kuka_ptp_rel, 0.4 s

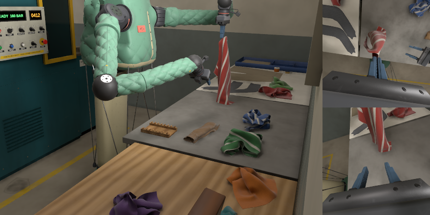R joints 44 48 -61 126 82 -54 -28, 575 -17 968, 0 76 -64, 100 0 0, 48. L joints 88 57 -72 130 99 -103 74, 574 222 1211, 0 0 -100, 0 -100 0, 2. Torso joints 758. Base. Camera 1228 -1631 1393, -48 82 -32, 86 51 2

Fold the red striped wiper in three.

R: PTP_REL {A1 -0.04, A2 0.00, A3 -0.03, A4 0.05, A5 -0.09, A6 0.03, A7 0.05}
L: PTP_REL {A1 0.03, A2 0.08, A3 0.06, A4 0.19, A5 0.12, A6 -0.02, A7 0.14}
L: GRIP(0.7)
